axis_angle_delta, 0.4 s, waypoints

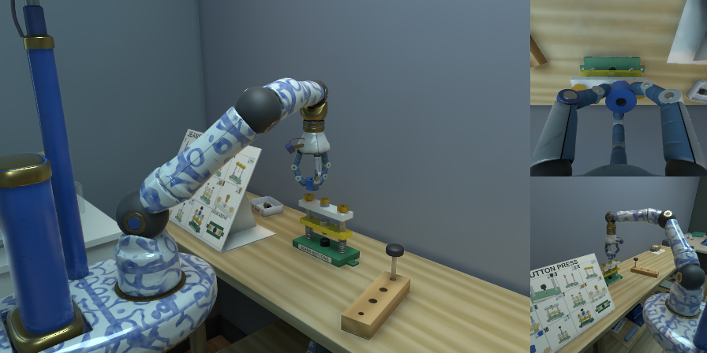R 566 2 221, 0 1 -100, 46 89 1, 32, tips 0 -21 146, 22 14 146, -21 12 146. Base. Camera -276 -906 612, 57 77 -29, 80 -60 -3

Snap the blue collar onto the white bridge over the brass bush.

position: 2.9 -1.8 -2.3; rotation: -0.79 -0.57 -0.23 0.5; gripper: 1.7; thumb: 0.0 1.3 -0.6; index: -1.9 -1.0 -0.9; middle: 1.9 -1.0 -0.9
base: 0.0 0.0 0.0
